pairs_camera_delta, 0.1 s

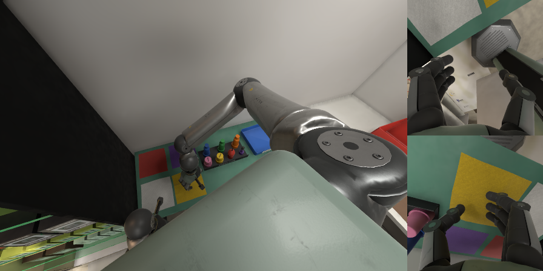R -58 233 761, 0 57 82, -75 54 -38, 40, tips 0 -29 145, 23 28 146, 0 28 147, -23 28 147. L -179 382 601, 0 58 82, 97 20 -15, 88, tips 0 57 146, 23 -49 147, 0 -49 147, -23 -49 147. Base. Camera 806, 0 -58 -82

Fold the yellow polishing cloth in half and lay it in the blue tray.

R: position x=+2 y=-3 z=-2 rotation rx=+0.0 ry=-4.7 rz=-6.5 grip=-4 thumb thumb_x=+0 thumb_y=+3 thumb_z=+0 index index_x=+0 index_y=-2 index_z=+0 middle middle_x=+0 middle_y=-2 middle_z=+0 ring ring_x=+0 ring_y=-2 ring_z=+0 | L: position x=+0 y=-8 z=+9 rotation rx=+0.1 ry=+11.2 rz=+16.0 grip=-16 thumb thumb_x=+0 thumb_y=-8 thumb_z=-1 index index_x=+0 index_y=+12 index_z=+0 middle middle_x=+0 middle_y=+11 middle_z=+0 ring ring_x=+0 ring_y=+11 ring_z=+0
